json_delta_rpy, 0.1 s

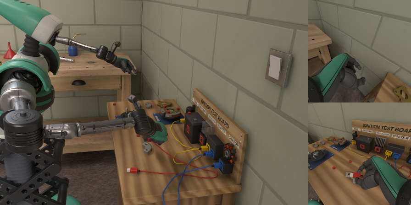R 516 -293 75, -18 58 -79, 96 29 0, 4, tips 14 34 124, 17 60 125, 7 45 63, -10 41 57, -22 41 51. L 560 410 142, 61 -36 -71, -50 -86 0, 15, tips 14 -26 124, 15 -68 125, 7 -43 74, -10 -41 66, -22 -39 60. Base. Camera 311 -1246 598, 21 91 -36, 98 -21 3

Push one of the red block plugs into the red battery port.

{"right": {"position": {"x": 7.5, "y": 8.2, "z": -0.1}, "rotation": {"roll": -0.3, "pitch": 0.0, "yaw": -5.8}, "grip": 0.00}, "left": {"grip": 0.16}}
